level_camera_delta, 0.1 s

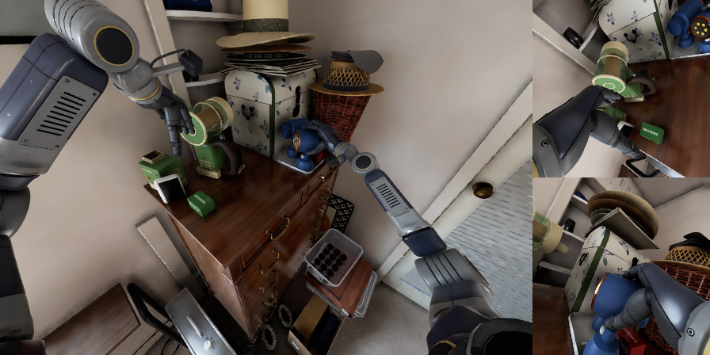R 153 317 625, -54 52 66, -10 -82 56, 86, tips 15 -3 125, 21 98 126, 4 98 125, -13 98 122, -27 95 107. L -208 198 405, 0 100 2, 9 2 -100, 96, tips 15 12 123, 21 -106 124, 4 -106 125, -13 -107 122, -28 -104 102. Camera 448, -1 62 78, 100 2 0

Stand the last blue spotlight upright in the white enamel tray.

R500500500500500500510t500492499i500506499m500506500r500507500l500509495 L500500500
